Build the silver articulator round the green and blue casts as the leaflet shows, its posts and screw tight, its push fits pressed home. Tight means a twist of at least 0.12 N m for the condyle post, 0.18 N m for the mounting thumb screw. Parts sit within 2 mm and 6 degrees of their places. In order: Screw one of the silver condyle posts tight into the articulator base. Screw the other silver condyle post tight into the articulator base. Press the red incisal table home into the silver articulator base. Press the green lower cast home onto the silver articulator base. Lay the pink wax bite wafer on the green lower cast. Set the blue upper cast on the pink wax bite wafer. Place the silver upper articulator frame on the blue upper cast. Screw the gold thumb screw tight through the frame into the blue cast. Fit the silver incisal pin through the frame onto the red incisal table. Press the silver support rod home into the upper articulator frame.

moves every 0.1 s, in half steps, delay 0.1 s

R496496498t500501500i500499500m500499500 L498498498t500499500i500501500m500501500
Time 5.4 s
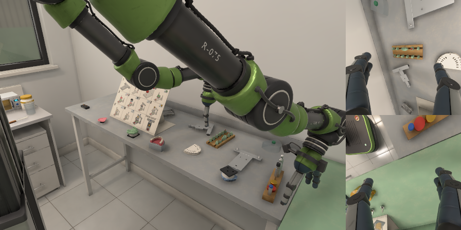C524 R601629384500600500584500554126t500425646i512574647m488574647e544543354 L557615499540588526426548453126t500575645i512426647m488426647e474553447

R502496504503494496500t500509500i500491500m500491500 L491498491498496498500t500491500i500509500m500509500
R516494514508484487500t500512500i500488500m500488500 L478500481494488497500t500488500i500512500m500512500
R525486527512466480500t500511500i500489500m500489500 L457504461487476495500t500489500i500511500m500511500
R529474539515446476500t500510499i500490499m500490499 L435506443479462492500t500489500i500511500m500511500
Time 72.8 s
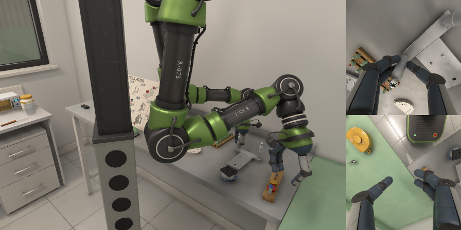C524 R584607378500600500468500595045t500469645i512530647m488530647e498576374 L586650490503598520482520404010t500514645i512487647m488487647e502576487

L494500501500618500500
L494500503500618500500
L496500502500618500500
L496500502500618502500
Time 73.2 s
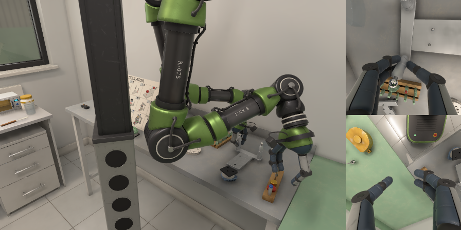C524 R584607378500600500468500595045t500469645i512530647m488530647e498576375 L585650490516598512423520440010t500514645i512487646m488487647e504576487

L496500502500618502500
L498500502502618500500
L498500502502618500500
L498500504502618500500
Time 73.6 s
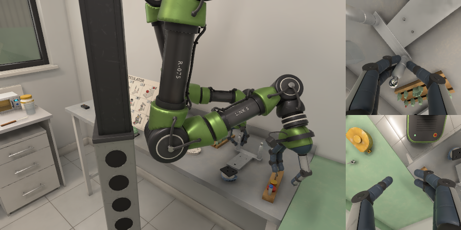C524 R584607378500600500468500595045t500469645i512530647m488530647e498576375 L585650491520598498402520505010t500514645i512487646m488487647e506576487

L500500504502618500500
L500500504500618500500
L502500502500620498500
L502500502502620498500
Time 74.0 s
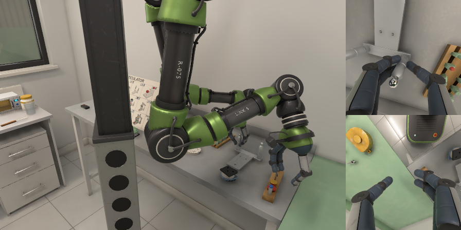C524 R584607378500600500468500595045t500469645i512530647m488530647e498576374 L585650491514598485429520568010t500514645i512487646m488487647e505576486

L502500502502620498500
L504500502502620498500
L504500502502620498500
L504500500500618496500
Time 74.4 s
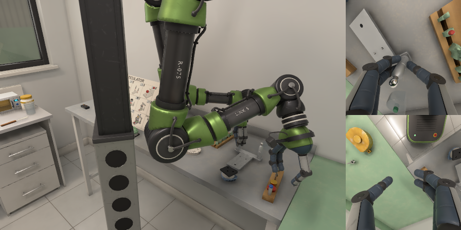C524 R584607378500600500468500595045t500469645i512530647m488530647e498576374 L585650492500598479492521597010t500514645i512487646m488487646e502577486

L504500500500618496500
L504500498500618496500
L504500498500620496500
L504500498500616496500
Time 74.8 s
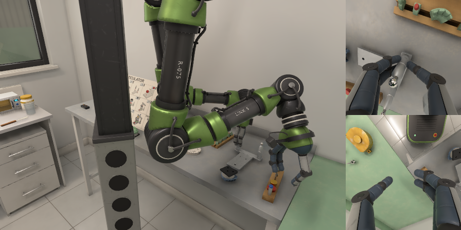C524 R584607378500600500468500595045t500469645i512530647m488530647e498576374 L586650491487598483558522578010t500515645i512487646m488487646e498577486

L502500498500598496500
L502500498500576496500
L500500500500546496500
L500500500
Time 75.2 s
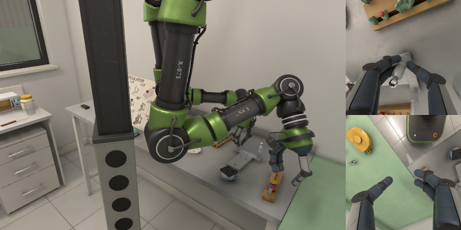C524 R584607378500600500468500595045t500469645i512530647m488530647e498576374 L586650491480598492591521534010t500514645i512487646m488487646e496577486

hold
hold
hold
L500500502500498500500t500496499i500504499m500504499
L500500502500492500500t500501500i500501500m500501500
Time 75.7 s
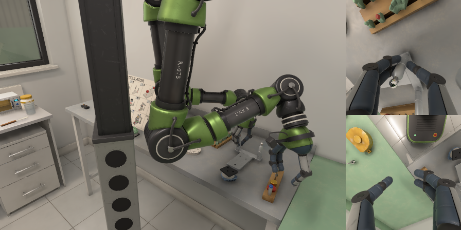C524 R584607378500600500468500595045t500469645i512530647m488530647e498576374 L586650491481598493593520530010t500514645i512487646m488487647e495577486

L500498502499476506500t500502500i500498500m500499500
L500498502497454510500t500503500i500497500m500497500
L498498504495420509500t500504500i500496500m500496500
L497498504497390504500t500506500i500493500m500493499
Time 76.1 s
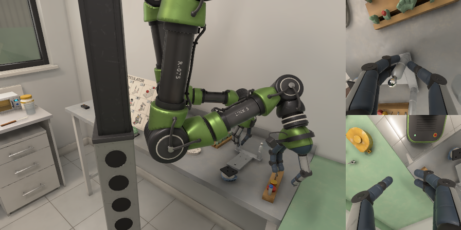C524 R584607378500600500468500595045t500469645i512530647m488530647e498576375 L586650491478597488586525546015t500517645i512485647m488484647e498577486

L493498505500372502500i500493499
L492498503502364500500i500496500m500496500
L492498503502364500500
L492498501502364500500
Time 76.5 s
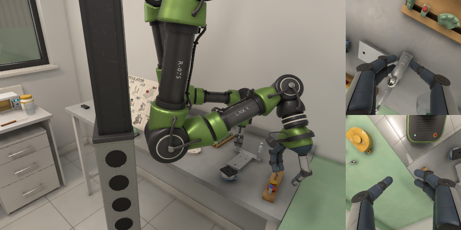C524 R584607378500600500468500595045t500469645i512530647m488530647e498576375 L586650492492597475530526592027t500522645i512478646m488479646e499577486

L492498501500364500500
L492500499500364502500
L492500497500364502500
L493500495500364502500
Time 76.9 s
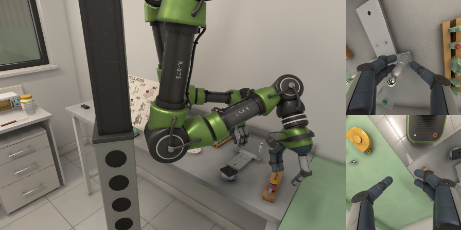C524 R584607378500600500468500595045t500469645i512530647m488530647e498576375 L585650491513596477452526584027t500522645i512478647m488478647e501577486

L493500495500364500500
L495498495500364500500
L497498494500362500500
L497498494498362502500
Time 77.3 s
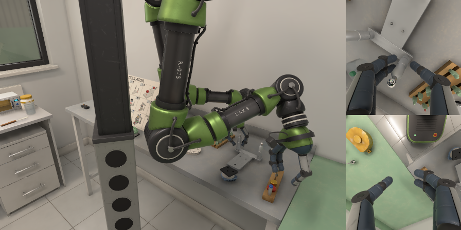C524 R584607378500600500468500595045t500469645i512530647m488530647e498576375 L585650491526596495406526521027t500522645i512479647m488478647e502577486

L499498494498364502500
L501498494498364500500
L501498494500364500500
L502500496500362500500
